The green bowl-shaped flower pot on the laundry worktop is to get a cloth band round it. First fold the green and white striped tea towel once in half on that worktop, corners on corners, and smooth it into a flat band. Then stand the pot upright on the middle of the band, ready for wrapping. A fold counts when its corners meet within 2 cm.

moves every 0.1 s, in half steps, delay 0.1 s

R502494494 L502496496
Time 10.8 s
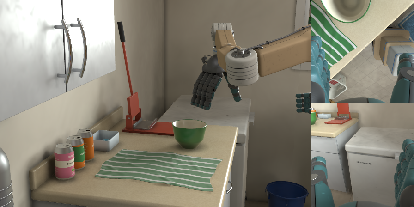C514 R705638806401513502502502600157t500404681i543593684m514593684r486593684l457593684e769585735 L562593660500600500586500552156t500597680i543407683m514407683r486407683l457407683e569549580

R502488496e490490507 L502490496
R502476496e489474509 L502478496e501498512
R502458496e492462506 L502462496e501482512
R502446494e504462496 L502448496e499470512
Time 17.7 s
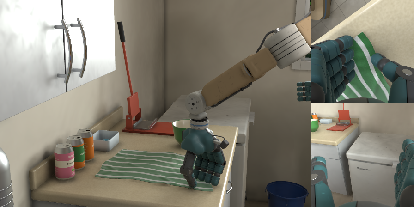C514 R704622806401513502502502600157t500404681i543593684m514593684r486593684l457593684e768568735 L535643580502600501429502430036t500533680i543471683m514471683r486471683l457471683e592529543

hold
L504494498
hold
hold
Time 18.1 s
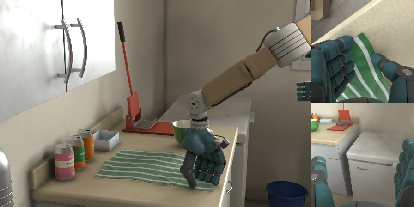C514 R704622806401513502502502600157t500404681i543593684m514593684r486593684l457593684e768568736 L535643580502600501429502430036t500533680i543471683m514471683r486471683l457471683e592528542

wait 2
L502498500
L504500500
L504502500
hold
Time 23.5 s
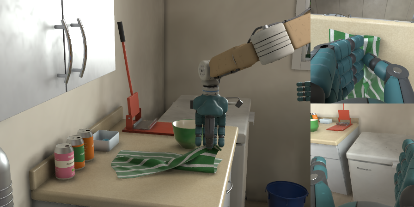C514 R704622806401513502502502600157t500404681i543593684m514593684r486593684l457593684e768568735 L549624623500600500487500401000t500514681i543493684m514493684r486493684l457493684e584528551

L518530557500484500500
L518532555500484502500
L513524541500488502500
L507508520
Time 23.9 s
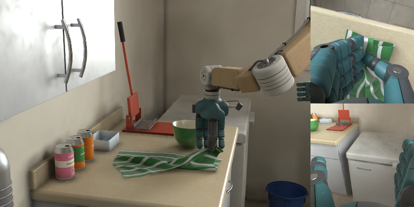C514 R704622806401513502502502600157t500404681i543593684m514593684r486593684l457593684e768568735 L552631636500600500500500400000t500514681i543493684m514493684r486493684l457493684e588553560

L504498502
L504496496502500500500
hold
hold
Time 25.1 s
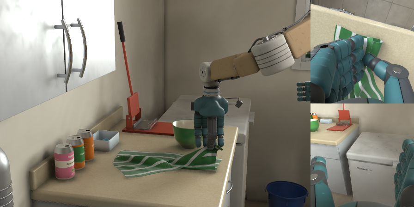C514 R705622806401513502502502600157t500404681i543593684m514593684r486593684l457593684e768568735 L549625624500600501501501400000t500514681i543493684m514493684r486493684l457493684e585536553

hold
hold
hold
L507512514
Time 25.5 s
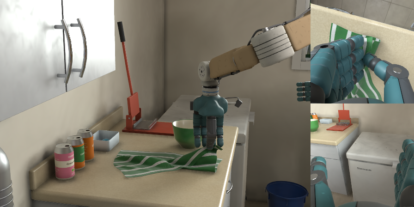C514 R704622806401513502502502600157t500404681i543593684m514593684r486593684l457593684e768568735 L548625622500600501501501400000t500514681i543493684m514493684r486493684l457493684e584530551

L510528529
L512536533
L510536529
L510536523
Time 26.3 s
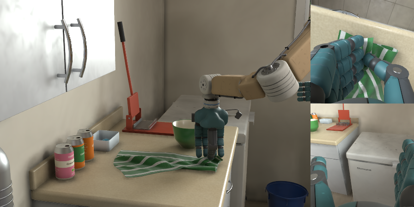C514 R704622806401513502502502600157t500404681i543593684m514593684r486593684l457593684e768568735 L551639631501600500501500400000t500514681i543493684m514493684r486493684l457493684e592557559

hold
hold
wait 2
Lt500499499i500499500m500499500r500499500l500499500
Lt500508499i500489500m500489500r500489500l500489500
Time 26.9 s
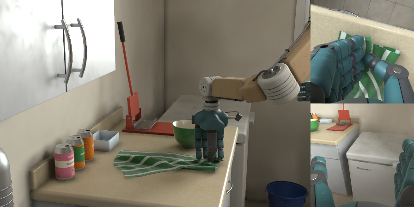C514 R705622806401513502502502600157t500404681i543593684m514593684r486593684l457593684e768568735 L551641632500600500501500400000t500514681i543493684m514493684r486493684l457493684e593559561

Lt500516500i500480500m500480500r500480500l500480500
Lt500517500i500483499m500483499r500483499l500483499
Lt500513500i500487499m500487499r500487499l500487499
hold
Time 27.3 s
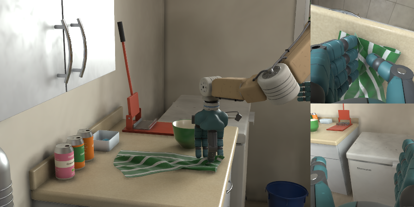C514 R704622806401513502502502600157t500404681i543593684m514593684r486593684l457593684e768568735 L551641632500600500501500400022t500525681i543477684m514477684r486477684l457477684e593559561

hold
hold
hold
L502496498
L502494498
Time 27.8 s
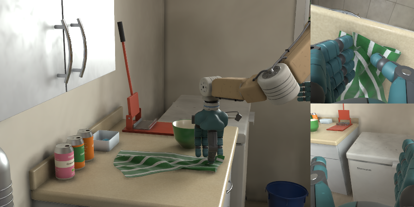C514 R704622806401513502502502600157t500404681i543593684m514593684r486593684l457593684e768568735 L551641632500600500501500400035t500532680i543471683m514471683r486471683l457471683e593559561

hold
L504484498
L504468500
L502456500
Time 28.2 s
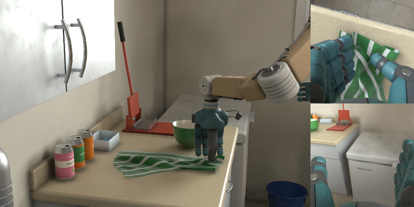C514 R704622806401513502502502600157t500404681i543593684m514593684r486593684l457593684e768568735 L551639631500600500501500400035t500532680i543471683m514471683r486471683l457471683e592558560

L502452500
L488450495500502500500
L467446486500504500500
L451446479500508500500
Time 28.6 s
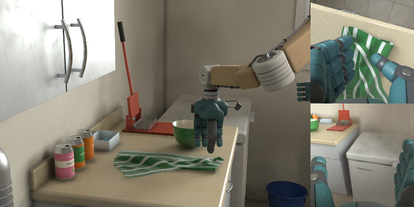C514 R705622806401513502502502600157t500404681i543593684m514593684r486593684l457593684e768568735 L549628631500600500500500400035t500532680i543471683m514471683r486471683l457471683e587549558

L440446474500510500500
L432448472500510500500
L428452471500510502500
L424462471500510506500
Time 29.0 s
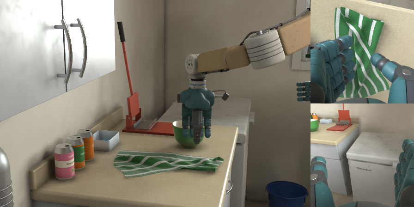C514 R704622806401513502502502600157t500404681i543593684m514593684r486593684l457593684e768568735 L535618626500600500493500400035t500532680i543471683m514471683r486471683l457471683e580533557

L418472471501512510500
L414476471501512512500
L414478471499512512500
L416478471499512514500
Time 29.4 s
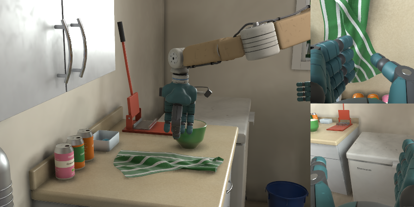C514 R704622806401513502502502600157t500404681i543593684m514593684r486593684l457593684e768568735 L516612620494600501484500401035t500532680i543471683m514471683r486471683l457471683e577527560

L416478471501512514500
L414476469501512512500
L416478471499512512500
L443484480499508510500
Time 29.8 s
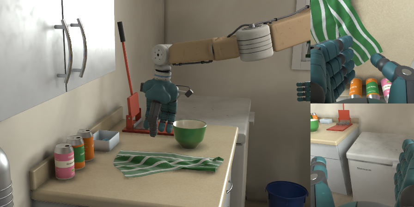C514 R704622806401513502502502600157t500404681i543593684m514593684r486593684l457593684e768568735 L496608613487599503475499403035t500532680i543471683m514471683r486471683l457471683e574528565

L479492491
hold
hold
hold
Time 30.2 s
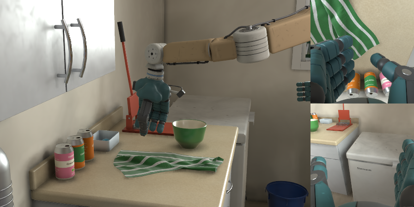C514 R704622806401513502502502600157t500404681i543593684m514593684r486593684l457593684e768568735 L491607612484599503473498404035t500532680i543471683m514471683r486471683l457471683e573530568

hold
hold
L504496502
hold
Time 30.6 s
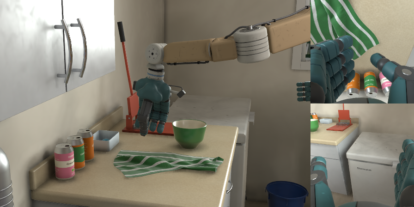C514 R704622806401513502502502600157t500404681i543593684m514593684r486593684l457593684e768568735 L490607612484599502473498404035t500532680i543471683m514471683r486471683l457471683e573530568

hold
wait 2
L504494498
R502500496e492502505
R502506496e492506505
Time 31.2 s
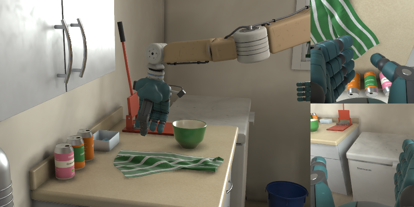C514 R704622806401513502502502600157t500404681i543593684m514593684r486593684l457593684e768568735 L491606612484599503473498404035t500532680i543471683m514471683r486471683l457471683e573530568

R504512496e492512506 Le496512506
R504514498e492516506 Le496512504
R502518498e494520504 Le496514504
R502520498e494524504 Le494514504
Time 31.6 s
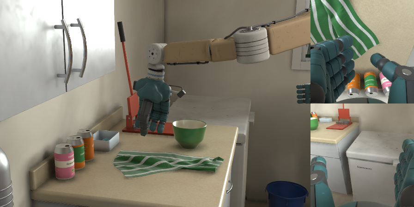C514 R704626806401513502502502600157t500404681i543593684m514593684r486593684l457593684e768571735 L491607612483599503473498404035t500532680i543471683m514471683r486471683l457471683e573531567

R502526496e492526505 L504494498e494516504
R504528496e492530505 Le494516504
R502532496e494534504 Le494516504
R504534498e494536504 Le494518504
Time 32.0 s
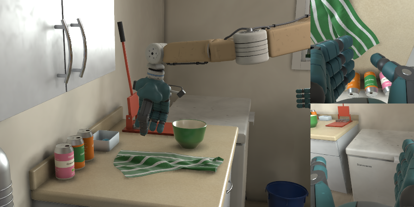C514 R704632806401513502502502600157t500404681i543593684m514593684r486593684l457593684e768578735 L491607612483599503473498404035t500532680i543471683m514471683r486471683l457471683e572532566

R504538498e492536506 Le494518504
R502538498e491536509 Le496518504
R502538498e489536509 Le496518504
R502538498e489536509 Le496520506
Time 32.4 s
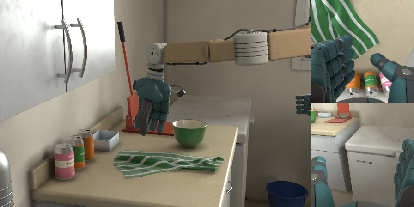C514 R704642806401513502502502600157t500404681i543593684m514593684r486593684l457593684e768586736 L491606612483599503473498404035t500532680i543471683m514471683r486471683l457471683e572533565

R502540496e489536509 Le496520506
R502540496e487534509 Le496520506
R502538498e487532511 Le496520506
R502538498e492538506 Le498522506
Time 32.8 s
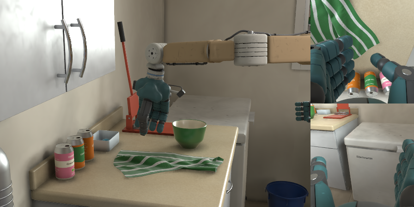C514 R704651806401513502502502600157t500404681i543593684m514593684r486593684l457593684e767595737 L490606612483599503473498404035t500532680i543471683m514471683r486471683l457471683e572534565

R502538496e502548496 L506496496e498522506
R502534496e509552491 Le498520506
R504530496e509548491 Le501520508
R504528498e475506522 L508496495e498520504
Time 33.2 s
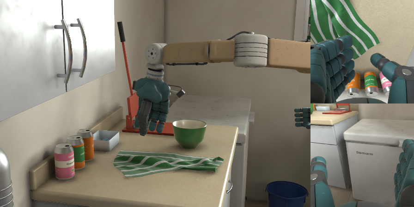C514 R704660806401513502502502600157t500404681i543593684m514593684r486593684l457593684e768605736 L490606612483599503473498404035t500532680i543471683m514471683r486471683l457471683e572535566

R502524498e487524513 Le500518506
R498524498e511550491 Le500518506
R504518496e513540489 Le498512506
R504510498e498516502
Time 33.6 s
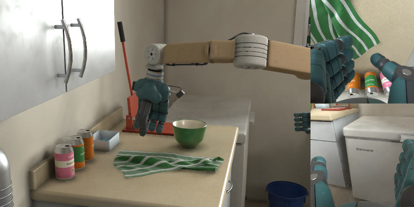C514 R704666806401513502502502600157t500404681i543593684m514593684r486593684l457593684e768613735 L490607613483599503473498404035t500532680i543471683m514471683r486471683l457471683e573536568

R504506496e492508505 L510496493
R502504496e492504505
Re492500506
hold
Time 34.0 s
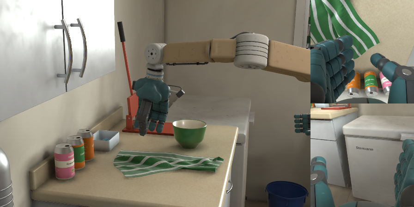C514 R705668806401513502502502600157t500404681i543593684m514593684r486593684l457593684e769616734 L490606613483599503473498404035t500532680i543471683m514471683r486471683l457471683e573535568

R502496498
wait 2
L495522486498514500500t500502500i500498500m500498500r500498500l500498500
L483550477496528498500
L477566477496534496500t500502500
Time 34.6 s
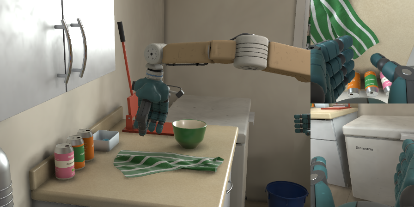C514 R705669806401513502502502600157t500404681i543593684m514593684r486593684l457593684e769616734 L489608611483599502469497405036t500532680i543470683m514470683r486470683l457470683e572540568

L475564480494534496500
L477562481494534496500
L477562481494534498500
L475560480494534498500
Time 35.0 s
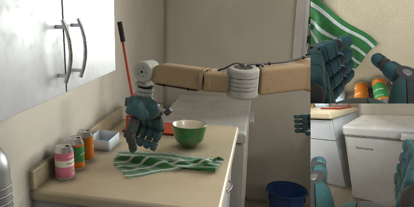C514 R704669806401513502502502600157t500404681i543593684m514593684r486593684l457593684e769616734 L483623607488599503446496416039t500534681i543469683m514469683r486469683l457469683e568561573

L477556479494532498500
L489536489494520498500
L500510496
hold
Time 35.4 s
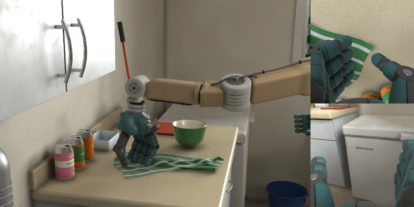C514 R704669806401513502502502600157t500404681i543593684m514593684r486593684l457593684e769616734 L478635604492600502429495430039t500534681i543469683m514469683r486469683l457469683e565571584

hold
hold
hold
hold
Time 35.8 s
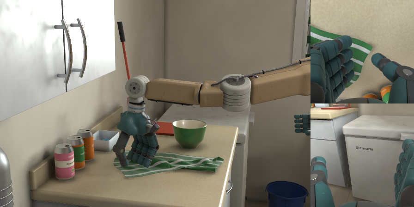C514 R705669806401513502502502600157t500404681i543593684m514593684r486593684l457593684e769616734 L478635603491600501429494430039t500534681i543469683m514469683r486469683l457469683e565571584

L506498498
hold
hold
hold
L508510499500500496500t500501500i500499500m500499500r500499500l500499500
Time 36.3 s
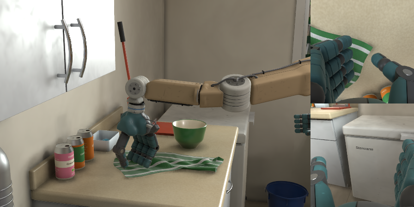C514 R704669806401513502502502600157t500404681i543593684m514593684r486593684l457593684e769616734 L478635603491600501429494430039t500534681i543469683m514469683r486469683l457469683e565571584

L508524501501500492500
L508532503501500488500
L510530503499500488500t500501500
L512518505
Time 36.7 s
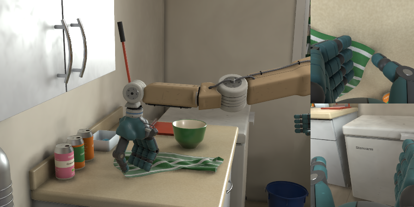C514 R704669806401513502502502600157t500404681i543593684m514593684r486593684l457593684e769616734 L478640603497600502429499430041t500535681i543468683m514468683r486468683l457468683e563572593

hold
hold
L508494495
hold
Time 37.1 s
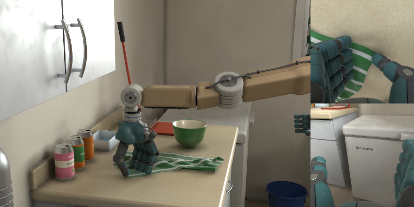C514 R704669806401513502502502600157t500404681i543593684m514593684r486593684l457593684e769616734 L479643604500600501429501430041t500535681i543468683m514468683r486468683l457468683e562572598

hold
L510496501
L512494499500500500500
L510494497
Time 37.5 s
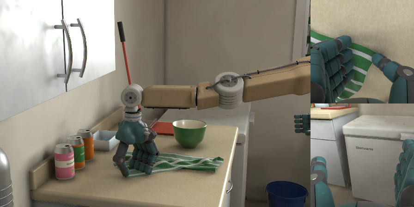C514 R704669806401513502502502600157t500404681i543593684m514593684r486593684l457593684e769616734 L479643604500600501429500430041t500535681i543468683m514468683r486468683l457468683e562572598

hold
hold
hold
L508496499
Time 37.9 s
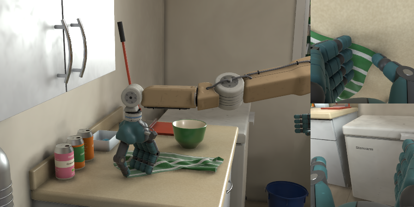C514 R704669806401513502502502600157t500404681i543593684m514593684r486593684l457593684e769616734 L479643604500600501429501430041t500535681i543468683m514468683r486468683l457468683e562572597

L508498499
L508500499
L508502499
L508502499
L508502499
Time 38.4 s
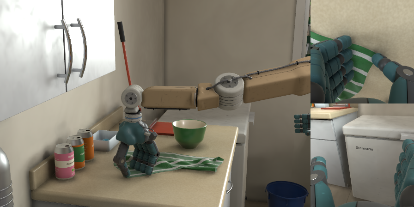C514 R704669806401513502502502600157t500404681i543593684m514593684r486593684l457593684e769616734 L479644604500600501429501430041t500535681i543468683m514468683r486468683l457468683e562572597

hold
hold
Lt500495500i500504500m500504500r500504500l500504500
L510502501
L512500503i500504500m500504500r500504500l500504500
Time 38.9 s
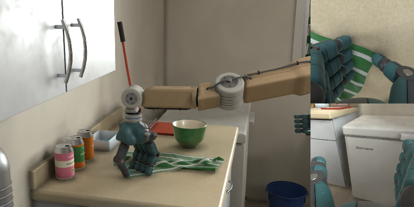C514 R704669806401513502502502600157t500404681i543593684m514593684r486593684l457593684e769616734 L479644604499600501429500430040t500534680i543469683m514469683r486469683l457469683e562572598

L514500505t500495500i500504500m500504500r500504500l500504500
L514502503t500495500i500504500m500504500r500504500l500504500
L514500503i500504500m500504500r500504500l500504500
L514500503t500496500i500504500m500504500r500504500l500504500
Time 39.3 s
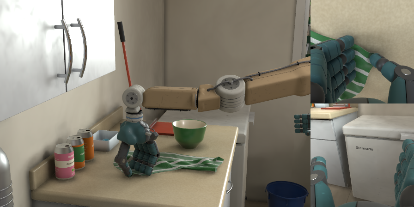C514 R704669806401513502502502600157t500404681i543593684m514593684r486593684l457593684e769616734 L480644605499600500428500430030t500529680i543474683m514474683r486474683l457474683e563574595

L514502503t500496500i500504500m500504500r500504500l500504500
L514502503t500496500i500504500m500504500r500504500l500504500
L514500503t500496500i500504500m500504500r500504500l500504500
L512502503i500504500m500504500r500504500l500504500
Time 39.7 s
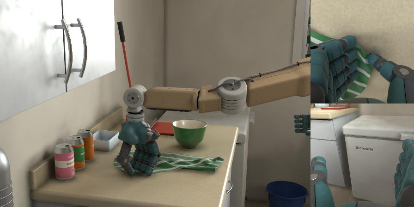C514 R704669806401513502502502600157t500404681i543593684m514593684r486593684l457593684e769616734 L481644606499600500428500430021t500525680i543479683m514479683r486479683l457479683e564575592

L512502503t500497501i500504501m500504501r500504501l500504501
L512500503t500497501i500504501m500504501r500504501l500504501
L512502503t500497500i500504500m500504500r500504500l500504500
L510502501t500496500i500505500m500505500r500505500l500505500
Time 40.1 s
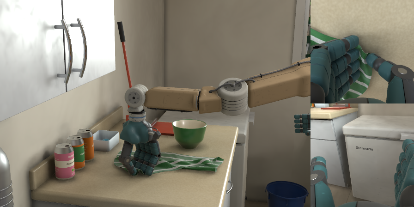C514 R705669806401513502502502600157t500404681i543593684m514593684r486593684l457593684e769616734 L482644607499600500428500430013t500522680i543484684m514484684r486484684l457484684e564575590

Lt500496500i500505500m500505500r500505500l500505500
L508500499t500496500i500505500m500505500r500505500l500505500
Lt500496501i500505500m500505500r500505500l500505500
Lt500496501i500505500m500505500r500505500l500505500
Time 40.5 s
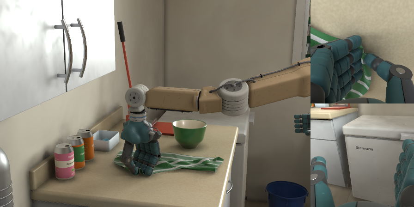C514 R704669806401513502502502600157t500404681i543593684m514593684r486593684l457593684e769616734 L483644607499600501428500430003t500518680i543489684m514489684r486489684l457489684e565576589

Lt500496500i500505500m500505500r500505500l500505500
Lt500495500i500505500m500505500r500505500l500505500
Lt500499500i500501500m500501500r500501500l500501500
L506502498t500496499i500502499m500502499r500502499l500502499
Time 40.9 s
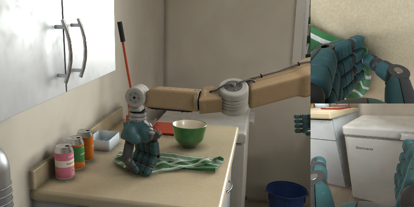C514 R705669806401513502502502600157t500404681i543593684m514593684r486593684l457593684e769616734 L483644607499600501428500430000t500516681i543494684m514494684r486494684l457494684e565576589

hold
L504492500
L500478506500494500500
L497462510500488500500
L497450514500486500500
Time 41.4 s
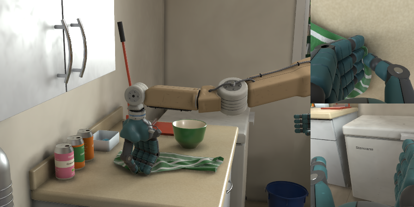C514 R704669806401513502502502600157t500404681i543593684m514593684r486593684l457593684e769616734 L482641608500600501431500428000t500516681i543494684m514494684r486494684l457494684e564575590

L497446518500486500500
L497450520500482502500
L496456526500476502500
L496462530500472502500
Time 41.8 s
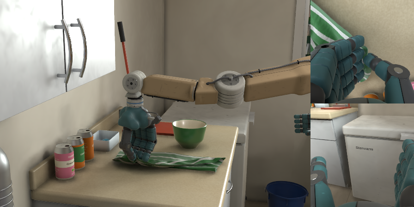C514 R704669806401513502502502600157t500404681i543593684m514593684r486593684l457593684e769616734 L480631613499600501441500420000t500516681i543494684m514494684r486494684l457494684e562570595

L496464534502470504500
L496464532502468504500
L496462532500468504500
L496464534500470504500
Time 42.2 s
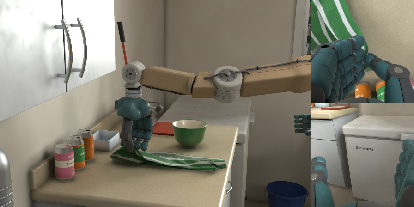C514 R704669806401513502502502600157t500404681i543593684m514593684r486593684l457593684e769616734 L478624620497600502461500408000t500516681i543494684m514494684r486494684l457494684e561567601

L496466534500470504500
L498474534502468504500
L500482534504468506500
L500490532504470506500
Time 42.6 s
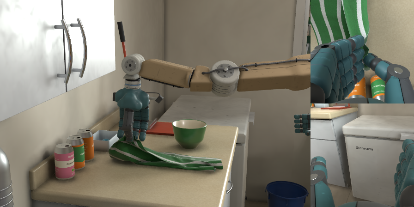C514 R704669806401513502502502600157t500404681i543593684m514593684r486593684l457593684e769616734 L475619628494600501484501401000t500516681i543494684m514494684r486494684l457494684e560563609

L500496532504470504500
L502500536504470504500
L502500536504470506500
L502500532504468506500
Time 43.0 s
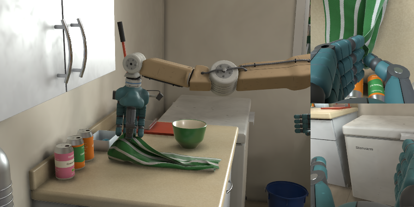C514 R704669806401513502502502600157t500404681i543593684m514593684r486593684l457593684e769616734 L474619636491600503507503400000t500516681i543494684m514494684r486494684l457494684e560564612

L502498532504468504500
L502498534504470504500
L504498532504472504500
L505498520502482504500
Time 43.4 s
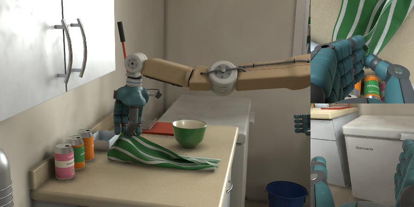C514 R704669806401513502502502600157t500404681i543593684m514593684r486593684l457593684e770616734 L473619643488599503530506405000t500516681i543494684m514494684r486494684l457494684e560564617

hold
hold
hold
hold
